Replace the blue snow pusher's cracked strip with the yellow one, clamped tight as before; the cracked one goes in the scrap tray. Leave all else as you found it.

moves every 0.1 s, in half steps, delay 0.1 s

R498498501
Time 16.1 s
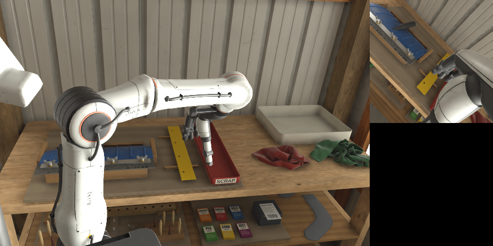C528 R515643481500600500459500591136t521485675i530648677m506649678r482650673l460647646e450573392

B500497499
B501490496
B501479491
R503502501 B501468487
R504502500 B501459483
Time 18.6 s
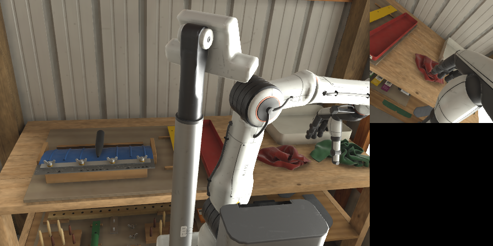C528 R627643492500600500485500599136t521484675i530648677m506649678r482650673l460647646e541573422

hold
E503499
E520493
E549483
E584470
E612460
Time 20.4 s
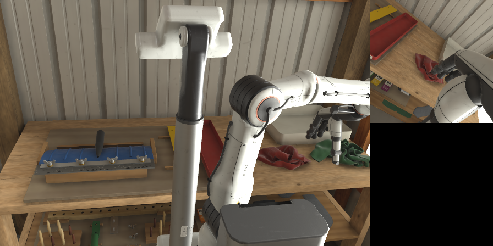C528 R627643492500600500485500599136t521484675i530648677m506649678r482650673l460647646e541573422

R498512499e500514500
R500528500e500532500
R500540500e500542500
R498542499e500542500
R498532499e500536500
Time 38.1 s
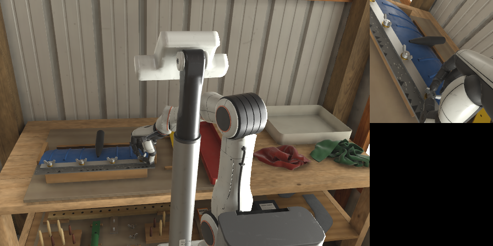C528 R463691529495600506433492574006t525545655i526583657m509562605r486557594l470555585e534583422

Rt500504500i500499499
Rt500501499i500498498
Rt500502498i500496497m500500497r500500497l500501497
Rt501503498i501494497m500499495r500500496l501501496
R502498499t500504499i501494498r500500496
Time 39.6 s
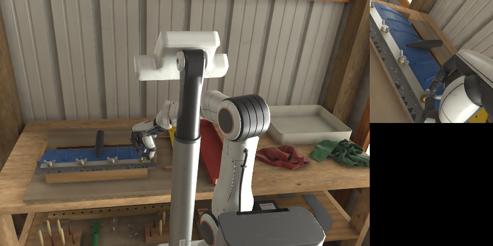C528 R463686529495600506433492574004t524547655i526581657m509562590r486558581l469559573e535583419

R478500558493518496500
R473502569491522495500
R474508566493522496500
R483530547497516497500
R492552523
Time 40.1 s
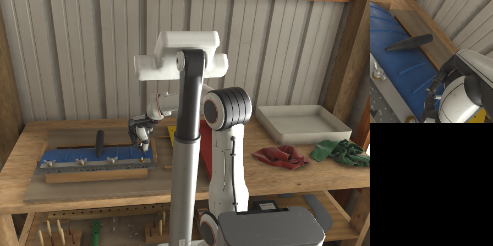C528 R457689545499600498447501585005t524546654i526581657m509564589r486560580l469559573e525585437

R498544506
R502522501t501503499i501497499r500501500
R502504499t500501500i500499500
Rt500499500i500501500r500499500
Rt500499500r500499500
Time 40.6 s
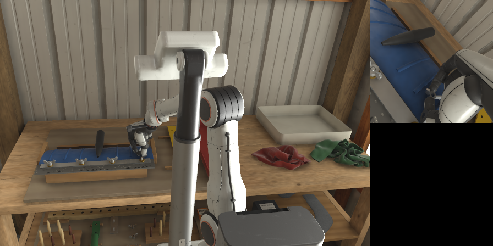C528 R456695546499600499447500585006t524546655i526581657m509564589r486560580l469559573e524586440

Rt500498500i500502500
Rt500497500i500503500
Rt500494500i499508499m500499503r500500502l500499502
Rt500492501i499509499m500499508r500497504
Rm500499508r500498508l501498507
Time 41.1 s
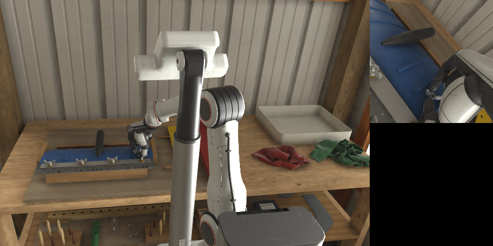C528 R456695546499600499447500585013t524541654i525587656m509563590r486559581l469558574e524586440

Ri499502500m500500509l501499505
Rt500497500m500500508r500500504
Rm500499507r500500503l501498504
Rt499499500m499500503r500500503l501498504
Rm499500502l501499504
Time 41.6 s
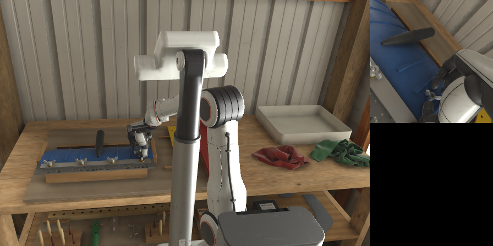C528 R456695546499600499447500585019t524537654i524592656m509562604r486557590l470555582e524586440

Rr499500503
Rr499500503l500500502
R502488499t500500501m500500501l500500501
R499470496503498503500t499496500i499504500r500500501
R487440488511490507500t499491505i499510500
R473422478518482509500t495489513i497514510
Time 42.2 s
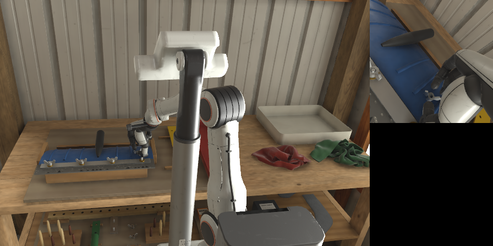C528 R456691546498600500446498584022t523535655i524594656m509562605r486557594l470555585e526585436

R459430466518484509500t498487519i498516520
R446450454512488507500t501491515i499507517
R433472447505494505500t502497508
R428490444i500502503
R425498441t502501501
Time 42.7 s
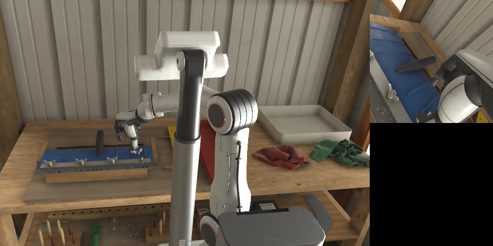C528 R441677535491599512438485577044t522520676i522609676m509562605r486557594l470555585e529584427

R430496446t502498500
R458496464t499498500
R489498487
R502498499
hold
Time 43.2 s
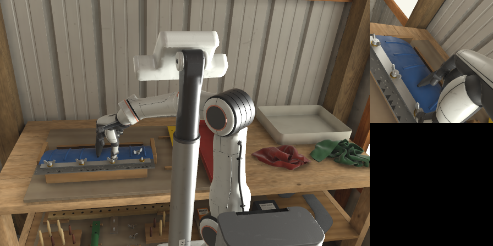C528 R429677526491599511438486577047t522520676i521613678m509562605r486557594l470555585e528584427

hold
hold
hold
R504498501
hold
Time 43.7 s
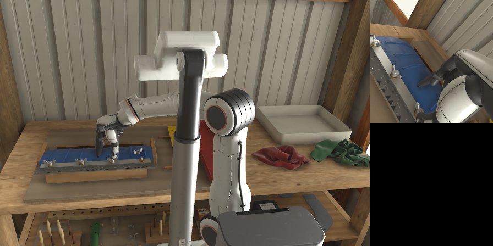C528 R429677526491599511438486577047t522520676i521613678m509562605r486557594l470555585e528584427

hold
hold
R502512499
R501524496502500501500
R503528497
R508522502
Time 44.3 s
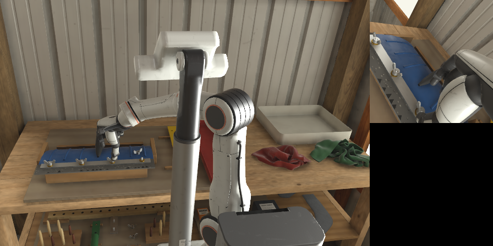C528 R429680526491599511438485577047t522520676i521613678m509562605r486557594l470555585e527584428

R517512515
R522504527
R514498541
R499496549
R476496543
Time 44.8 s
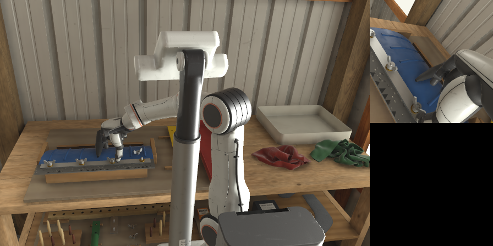C528 R432683531490599512438485577048t523518677i521613678m509562605r486557594l470555585e525584430

R459496528
R452496502t500504500
R455496475t501504500
R475498456t502504500
R498498446t503502500
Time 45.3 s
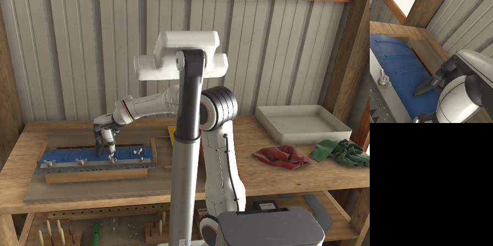C528 R422683536491599511438486577047t518520676i521613678m509562605r486557594l470555585e519586437

R526498451499500502500t504499500
R546500467
R555500494t501495501
R551500518t499494501
R531498539t497495501
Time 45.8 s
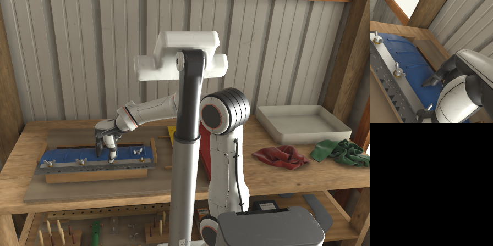C528 R429683527490599512438484577045t525522677i521613678m509562605r486557594l470555585e526584429

R509498550t497497500
R481498547t496499499
R462498533t497502499
R452496508t498504499
R455496484t500506500
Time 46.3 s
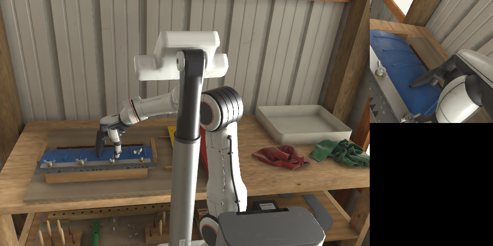C528 R427683537491599511437486577052t520514677i521613678m509562605r486557594l470555585e521586436

R470496459t502506500
R492496446
R518498449t505503500
R540500459t506499501
R552502485t505496501
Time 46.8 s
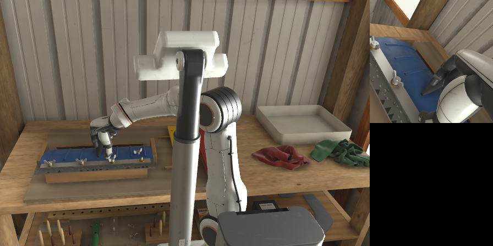C528 R423682528490599512437485576041t520526676i521613678m509562605r486557594l470555585e524584430

R553500510t502494501
R538500535t499495500
R518496550t496496500
R489498549t495498500
R467498537t495501500
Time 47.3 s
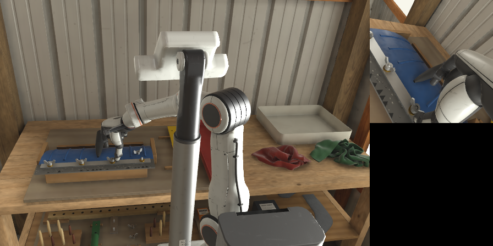C528 R432682533490599511438485577049t525517677i521613678m509562605r486557594l470555585e525584431

R455496515t497503500
R453496491t499505500
R464496465t501505500
R485498448t504505500
R512498447
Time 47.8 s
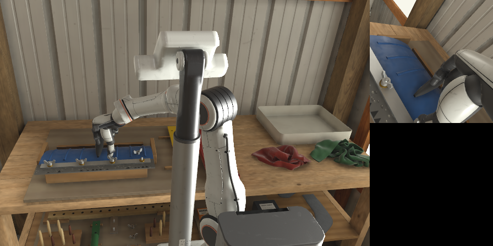C528 R421682534491599511437485576047t516520677i521613678m509562605r486557594l470555585e520586435

R533500455t506500500
R549500478t505496500
R553500502t502495500
R542498528t499495500
R524498544t497496500
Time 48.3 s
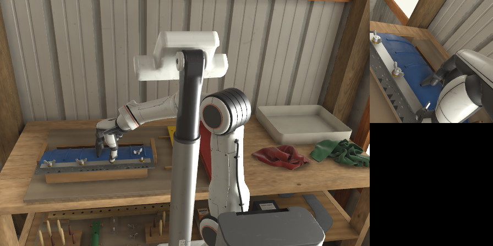C528 R430682528490599512438485577045t526521676i521613678m509562605r486557594l470555585e526584429

R508498531t496498500
R503498511t496500500
Rt499501500
Rt499501500
hold
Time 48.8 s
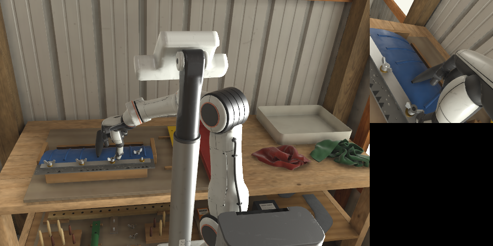C528 R432682533490599511438485577048t522518677i521613678m509562605r486557594l470555585e525584431

R502498501t500501500
R505496495t501504496i500495492
R509494484t500506491
R505506472499502498500t501509483i501492483
R499530465491504494500i502490485
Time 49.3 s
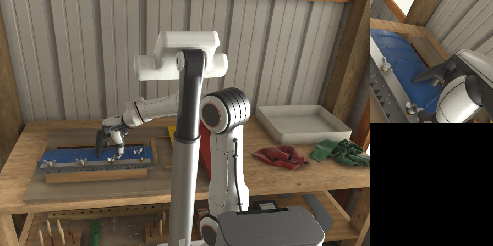C528 R432682532490599511438485577040t522523673i522608671m509562605r486557594l470555585e526584430

R498538468489504493500t501504490i502490489
R503530480t501507494i501491496
R507520488t502512496i501494499
R509514490i501495500
R506508493t499496502i500499500
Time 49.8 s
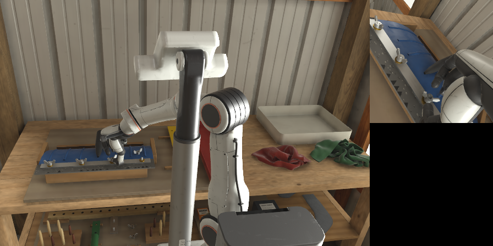C528 R433690525494600507439491579021t524536656i524594657m509562605r486557594l470555585e525584430

R505504495t499498499i500495499m500500497r500500497l501501498
Rt500502499i500499500m500500501r500500501l501500500
Rt501504498i501498499m501500500r500500501
Rt501503500i500498500m500500502l500500501
Rt500505500i500495500
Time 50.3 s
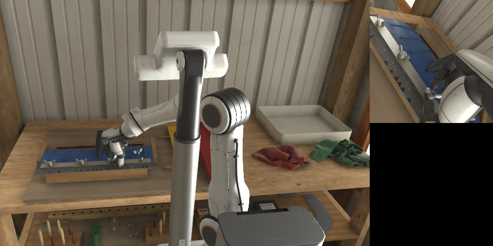C528 R433691524494600507439491579015t524540654i525591656m509562605r486557594l470555585e525584430

Rt500504500
Rt500504500i500495500
Rt500503500i500495500
Rt500503500i501495500
Rt500503500i501495500
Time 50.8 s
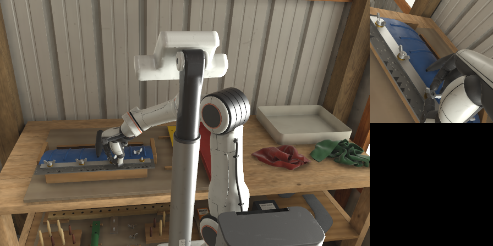C528 R433691524494600507439491579006t524545655i525585657m509561605r486557594l470556585e525584430

Rt500504500i501495500
Rt500501499i500498499
Rt501503498i500497497m500500496r500500496l500500497
R502498499i500496497l501501496
R502492499t501505498i501495498m500500495r500500496
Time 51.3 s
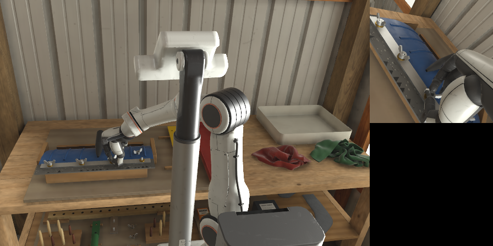C528 R433691524494600507439491579004t524547655i526582657m509562604r486557593l470556584e525584430

R502486499m500500495r500500496l501501496
R502476499r500500496
R502470499m500500496r500501496l501501497
R502476499m500500496r500501496l500501497
hold
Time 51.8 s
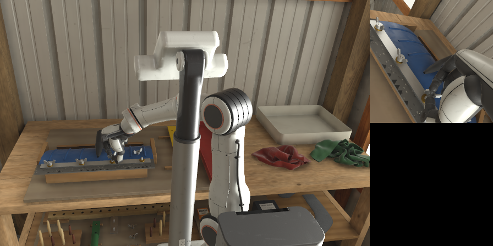C528 R433687524494600507439491579003t524547654i526581657m509562597r486557586l470557578e527584428

Rm500500496r500501496l500501497
Rm500500496l500501497
R501498504498502499500
R492498531496512499500m500502498r499502498l500501498
R484500560495522497500
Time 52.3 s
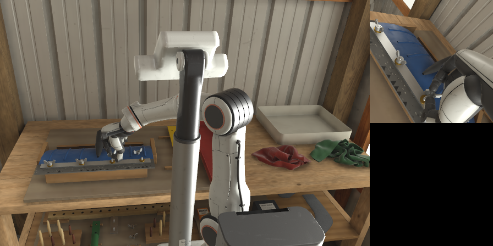C528 R433686524494600506439492579003t524547654i526581657m509562591r486559581l469559573e527584428

R480502573495528497500
R481508570495528497500
R488530546498518499500
R495552526
R502544509
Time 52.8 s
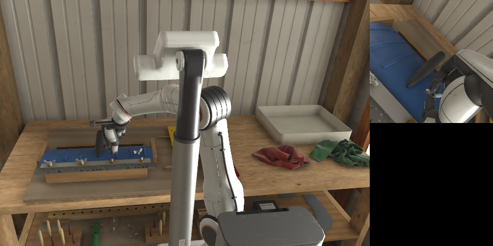C528 R428691541498600501457498590004t524547654i526581657m509564590r486560580l469560572e514589443

R502522501t501503499i500497499m500500499r500501499
Rt500501500i500499500m500500499
Rt500499500i500501500m500500501r500499500
R502502499t500498500m500500501r500499500
Rt500497500i500502499
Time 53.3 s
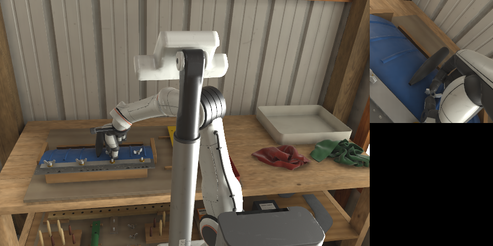C528 R428695542497600502457497590005t524547654i526583657m509564589r486560579l469560572e513589444

Rt500497501
Rt500493501i499507499m500499502r500500502l500499502
Rt500491502i499508500m500499507r500499505
Rt500490502i499506500m500500508l501497507
Rt500492502m500500509r500498509l501498504
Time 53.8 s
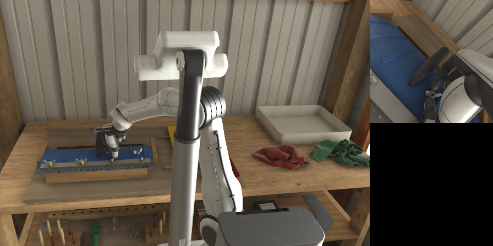C528 R428695542497600502457497590013t524542653i525591656m509563595r486559583l468559574e513589444

Rt500493502m500499508l501498507
Rm500499506r500499506l501499506
Rm500500503r500500503
Rt501494502m500500502r500500503
Rl500500501
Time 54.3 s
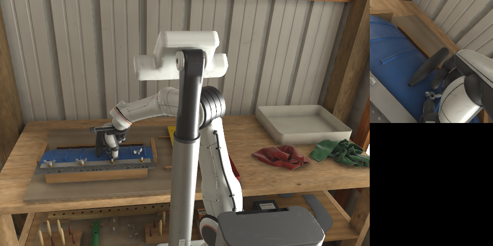C528 R428695542497600502457497590016t524540654i525592656m509562604r486557593l470556584e513589444

R505500495
R505490495
R502476492502498501500t500491501i499503500
R492456490508488502500t499488503i499509500
R485442486511478505500t496490511i497514509
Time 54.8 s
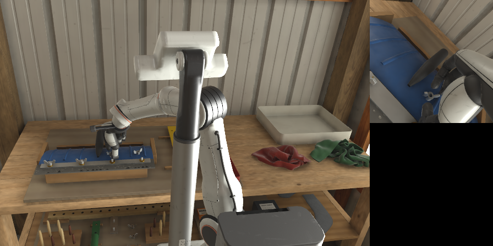C528 R427690541497600503454496589027t524530656i524596656m509562605r486557594l469556584e514588442

R480438482512472507500t497492517i498516519
R475444479512474507500t501494516i498511519
R459458468509480506500t502498509
R442474455503488503500t500501503i500501503
R431484448t500501501
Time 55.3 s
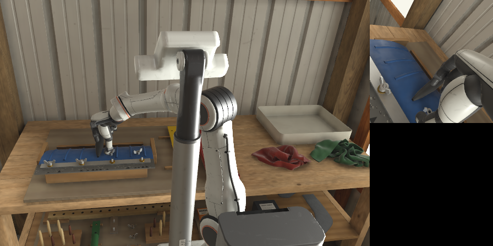C528 R417678534491599512438485577045t523521676i521612678m509562605r486557594l469556584e518586436

R430492446t501499500
R428496445t499497500
R433496449
R459496466501500502500
hold
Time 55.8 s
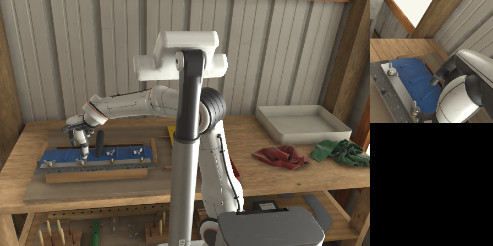C528 R399677521491599512438485577047t522520676i521613678m509562605r486557594l469556584e512588436

hold
hold
R502512499
R503524497498500501500
R505528497
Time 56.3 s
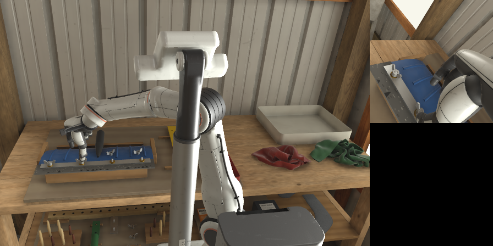C528 R399680521490599511438485577047t521519676i521613678m509562605r486557594l469556584e511588436

R508522502
R517512515
R522502527
R514496541
R499498549
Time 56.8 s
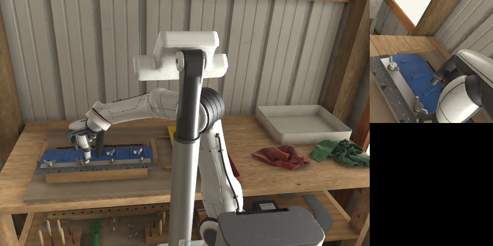C528 R402683526490599511438485577048t522518676i521613678m509562605r486557594l469556584e511588438

R478500544
R460496526t499503500
R450494501t500504501
R454496477502500501500t501505501
R475496456t503505501
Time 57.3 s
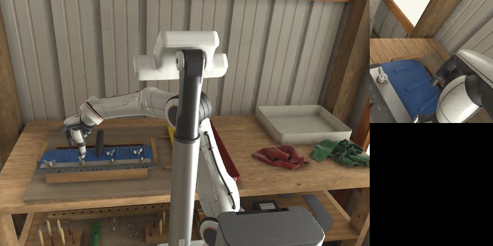C528 R393683532490599510437486577048t519518676i521613678m509562605r486557594l469556584e504592443

R498496446
R526498451t504500500
R545500464t504497500
R554500492t502495500
R551498518t499494500
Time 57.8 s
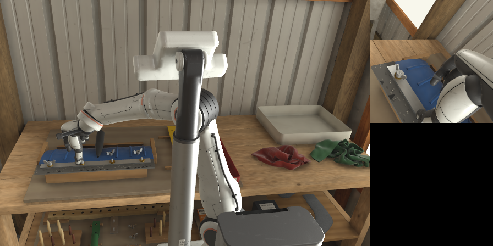C528 R397683521490599511438485577042t524524677i521613678m509562605r486557594l469556584e508589438

R533500540t497494500
R511500553t496496500
R483498547t496498499
R462496533t496502499
R452494508
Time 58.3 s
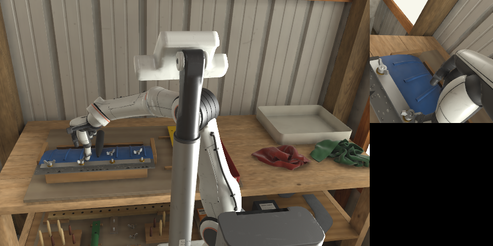C528 R398683532490599510438486577052t520514676i521613678m509562605r486557594l469556584e506591443

R453496483t499506500
R469496461t502506500
R490496445t505505501
R516496446t506503501
R538498458t507499501
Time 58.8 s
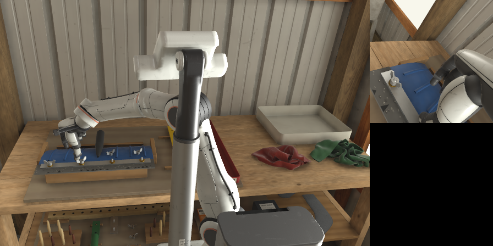C528 R392682524490599511437485576041t519525676i521613678m509562605r486557594l469556584e505591440

R552500485t504496501
R553500510t501495500
R540500536t499495500
R518498548t497495500
R491498549t496498500
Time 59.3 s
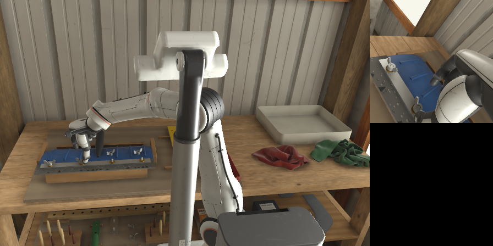C528 R402682528490599511438485577049t525517677i521613678m509562605r486557594l469556584e510589439

R469498539t496501500
R453496514t496503499
R451496489t498505499
R464494465t501505499
R482496450t504504500
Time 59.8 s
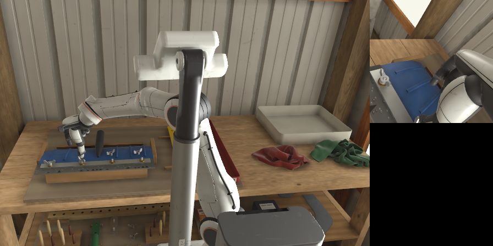C528 R392683531491599510437486577048t516518676i521613678m509562605r486557594l469556584e503592443

R510496447t506503501
R533498453
R550500476t505496501
R555500502t502494501
R542500530
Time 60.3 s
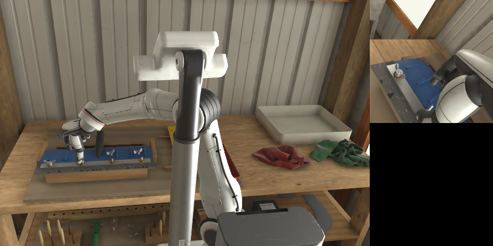C528 R398682522490599512438485577043t525523677i521613678m509562605r486557594l469556584e509589437

R522498543t498496500
R510498532t496498500
R505498512t495500499
Rt498501499
Rt499501500
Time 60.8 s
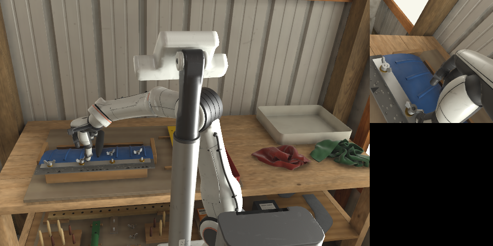C528 R402682528490599511438485577048t522518677i521613678m509562605r486557594l469556584e510589439

Rt500501500
hold
hold
R501496498
hold
